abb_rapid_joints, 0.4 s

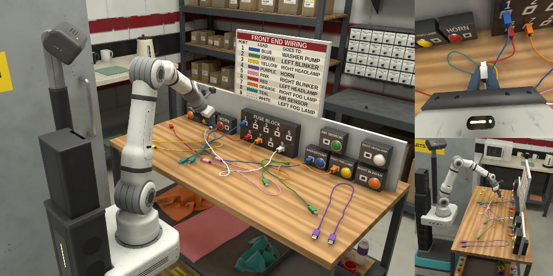R joints -24 13 107 -28 33 48, 609 179 99, 54 -4 -84, -7 -100 0, 17. Torso joints 362. Base. Camera -522 -926 748, 64 65 -41, 71 -70 0
MoveAbsJ [-23.7,13.4,107.2,-28.0,32.8,47.9], vmax, fine, tool0;
g_MoveTo 16.8;
Set_torso [361.7];
Set_base [0.0,0.0,0.0];

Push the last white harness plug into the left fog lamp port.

MoveAbsJ [-29.2,19.4,100.9,-29.1,33.3,50.1], vmax, fine, tool0;
g_MoveTo 0.0;
Set_base [0.1,0.0,0.0];
